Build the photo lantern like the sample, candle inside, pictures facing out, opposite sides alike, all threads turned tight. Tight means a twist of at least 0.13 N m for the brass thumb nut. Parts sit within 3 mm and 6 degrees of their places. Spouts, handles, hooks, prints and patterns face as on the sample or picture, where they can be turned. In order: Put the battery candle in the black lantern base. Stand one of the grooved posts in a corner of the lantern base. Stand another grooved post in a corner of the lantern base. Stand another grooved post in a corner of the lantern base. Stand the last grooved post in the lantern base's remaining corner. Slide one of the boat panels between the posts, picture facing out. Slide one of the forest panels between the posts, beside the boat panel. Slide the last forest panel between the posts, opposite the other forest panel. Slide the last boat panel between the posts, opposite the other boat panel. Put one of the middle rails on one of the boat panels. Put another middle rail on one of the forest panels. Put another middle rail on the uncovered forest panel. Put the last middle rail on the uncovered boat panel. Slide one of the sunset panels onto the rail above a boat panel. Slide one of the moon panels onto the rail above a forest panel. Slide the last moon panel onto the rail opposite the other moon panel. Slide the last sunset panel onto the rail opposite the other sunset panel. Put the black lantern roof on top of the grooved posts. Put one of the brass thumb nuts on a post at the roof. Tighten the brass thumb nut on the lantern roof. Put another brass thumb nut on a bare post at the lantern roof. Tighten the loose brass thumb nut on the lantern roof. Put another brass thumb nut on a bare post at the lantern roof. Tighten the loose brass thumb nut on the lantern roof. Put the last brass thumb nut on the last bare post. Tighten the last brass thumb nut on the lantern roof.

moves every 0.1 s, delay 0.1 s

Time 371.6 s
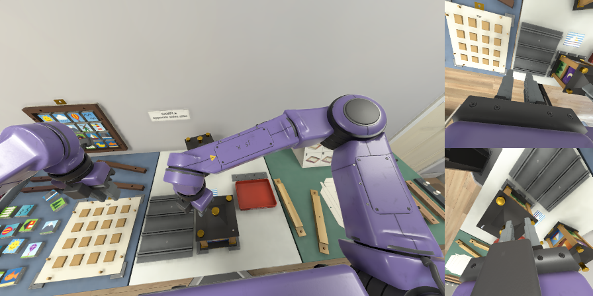C548 R481621291500600499416501555026e562548306 L419605294500600499599500512025e366570231

hold
hold
hold
hold
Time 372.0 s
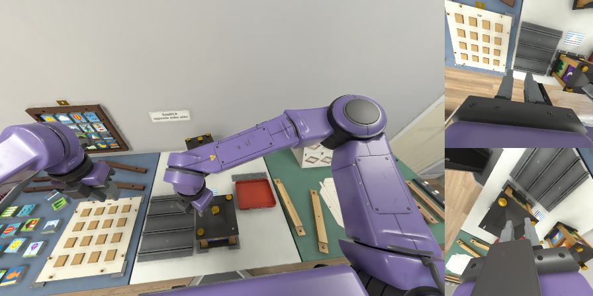C547 R481620293500600501416500555026e561548311 L419604296500600501599500512025e366570236

hold
hold
hold
hold
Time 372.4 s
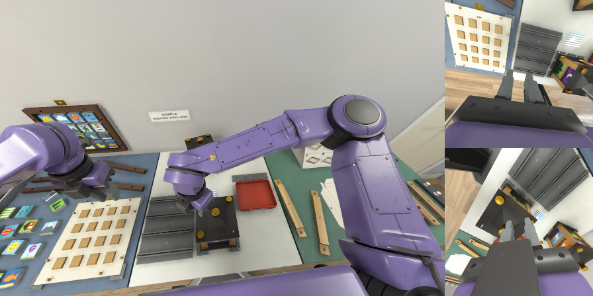C548 R481620292500600500416500555026e562548309 L419605295500600500599500512025e366570233

hold
hold
R502499505500501500500
R504497510499503501508
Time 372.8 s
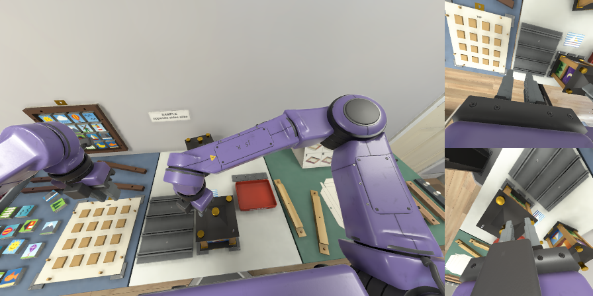C548 R481620292500600500416500555026e562548308 L419605295500600500599500512025e366570233

R508497522498506502500
R511499535497510503500
R515503547496513503500
R517506554495515504500
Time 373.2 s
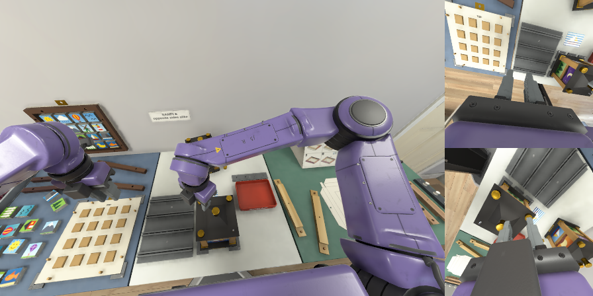C548 R483620299498600498420500560034e566549309 L419604295500600500599500512025e366570234

R519509558495516504500
R519511559495516505500
R519512560496516505500
R518512560496516506500
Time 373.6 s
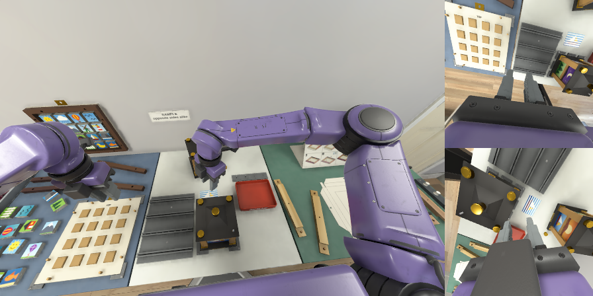C548 R489622318493599493432500573034e575554310 L419604295500600500599500512025e366570234

R518512560497517506500
R518512560497517506500
R518512560497517506500
R518513560497516506500
